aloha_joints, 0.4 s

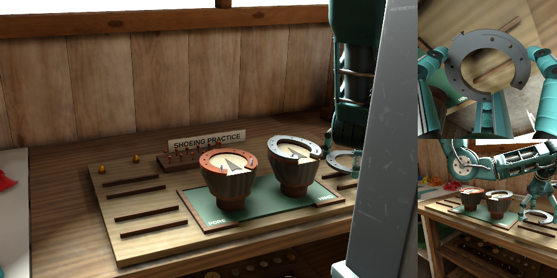R joints 57 14 92 40 -97 106, 349 -288 952, 0 0 -100, -91 -42 0, 128, tips 0 -71 153, 63 36 154, -63 36 154. Torso joints 836. Base. Camera -417 442 1417, 85 -36 -38, -39 -92 0
[0.995, 0.242, 1.598, 0.693, -1.690, 1.848, 0.86, 0.000, -0.071, 0.153, 0.063, 0.036, 0.154, -0.063, 0.036, 0.154, 0.836, 0.000, 0.000, 0.000]

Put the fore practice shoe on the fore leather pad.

[0.896, 0.192, 1.987, 0.716, -1.892, 2.145, 0.76, 0.000, -0.053, 0.154, 0.039, 0.022, 0.154, -0.039, 0.022, 0.154, 0.836, 0.000, 0.000, 0.000]
